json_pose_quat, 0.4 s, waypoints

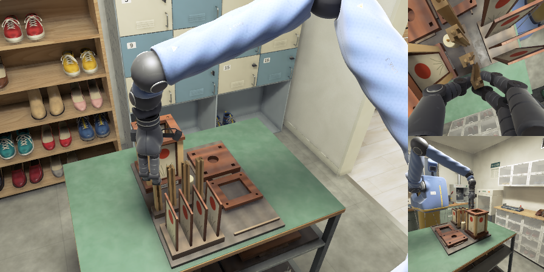R 745 67 181, 0 0 -100, -80 60 0, 3, tips 0 -16 175, 15 17 178, -15 1 174. Base. Camera 67 369 880, 65 -46 -61, -56 -83 2
{"arm": {"position": [0.745, 0.067, 0.181], "rotation": [0.001, 0.445, -0.896, 0.000], "gripper": 0.003, "thumb": [0.000, -0.016, 0.175], "index": [0.015, 0.017, 0.178], "middle": [-0.015, 0.001, 0.174]}, "base": [0.000, 0.000, 0.000]}

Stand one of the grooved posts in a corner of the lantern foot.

{"arm": {"position": [0.746, 0.067, 0.230], "rotation": [-0.003, 0.445, -0.896, 0.001], "gripper": 0.000, "thumb": [0.000, -0.009, 0.173], "index": [0.015, 0.005, 0.174], "middle": [-0.015, 0.003, 0.175]}}
